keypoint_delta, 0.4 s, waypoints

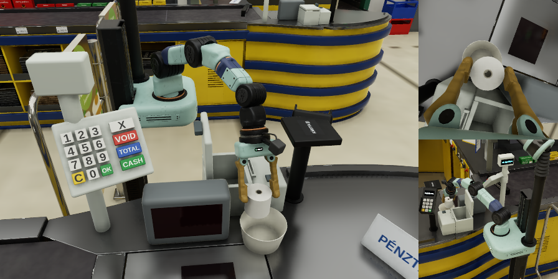R 115 511 548, 10 89 -45, -98 0 -21, 59. Camera 651, 0 55 83, 100 0 0

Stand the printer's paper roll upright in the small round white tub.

R504529490501500504512500497
